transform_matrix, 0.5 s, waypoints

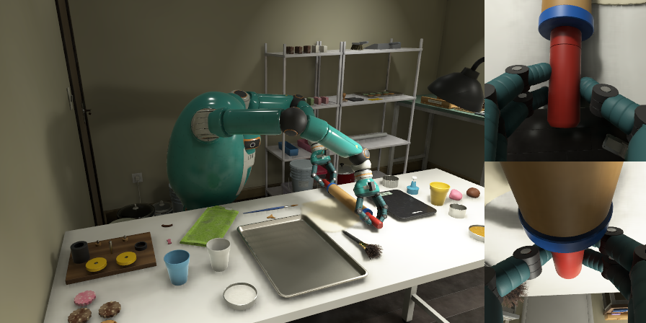R 630 -296 25, 23 -45 -86, 89 46 -1, 18, tips 0 -17 143, 12 17 146, -12 20 145. L 468 18 28, 27 -53 -81, -89 -45 -1, 19, tips 0 18 144, 12 -18 146, -12 -17 146. Base. Camera 445 -1502 652, -21 92 -33, 98 21 -3
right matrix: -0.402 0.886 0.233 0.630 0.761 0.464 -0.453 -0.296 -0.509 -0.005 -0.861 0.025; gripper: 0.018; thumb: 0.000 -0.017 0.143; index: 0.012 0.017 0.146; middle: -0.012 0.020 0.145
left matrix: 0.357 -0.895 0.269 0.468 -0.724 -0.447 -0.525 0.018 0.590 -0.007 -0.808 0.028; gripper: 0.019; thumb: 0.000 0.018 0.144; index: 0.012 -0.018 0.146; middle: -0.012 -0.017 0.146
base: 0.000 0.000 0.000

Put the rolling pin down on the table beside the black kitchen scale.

right matrix: -0.405 0.886 0.225 0.665 0.764 0.463 -0.449 -0.278 -0.502 -0.010 -0.865 0.025; gripper: 0.003; thumb: 0.000 0.001 0.136; index: 0.012 0.003 0.141; middle: -0.012 0.004 0.140
left matrix: 0.364 -0.894 0.261 0.505 -0.730 -0.448 -0.516 0.038 0.578 -0.003 -0.816 0.029; gripper: 0.004; thumb: 0.000 -0.001 0.135; index: 0.012 -0.001 0.140; middle: -0.012 -0.001 0.139
